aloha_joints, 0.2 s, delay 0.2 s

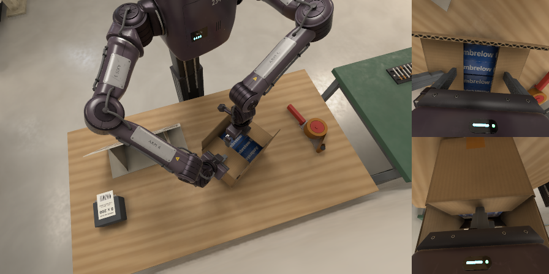R joints 85 45 -119 81 -36 42 30, 485 -136 216, -19 69 -70, -96 -27 0, 0. L joints 97 1 -116 88 -64 8 13, 432 -39 242, 0 1 -100, -27 96 1, 110. Torso joints 918. Base. Camera 673 -318 1069, -34 18 -92, 52 85 -3
[1.698, 0.017, -2.033, 1.540, -1.124, 0.137, 0.232, 1.00, 1.475, 0.779, -2.069, 1.411, -0.630, 0.737, 0.527, 0.00, 0.918, 0.000, 0.000, 0.000]

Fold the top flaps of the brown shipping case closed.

[1.631, -0.029, -2.068, 1.459, -1.081, 0.106, 0.206, 1.00, 1.544, 0.791, -2.096, 1.356, -0.694, 0.820, 0.483, 0.00, 0.918, 0.000, 0.000, 0.000]
